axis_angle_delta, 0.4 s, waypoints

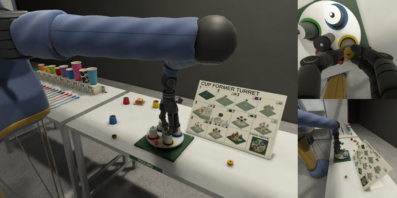R 574 -483 123, 0 0 -100, -44 -90 1, 15, tips 0 -19 176, 15 18 177, -15 18 178. Base. Camera -248 -944 710, 75 53 -40, 57 -82 -2

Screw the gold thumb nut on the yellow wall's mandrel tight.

position: 0.2 -0.2 0.0; rotation: 0.00 -0.01 -1.00 45.3; gripper: 0.1; thumb: 0.0 2.9 -1.5; index: 0.0 -2.2 -1.0; middle: 0.0 -2.5 -1.1
base: 0.0 0.0 0.0
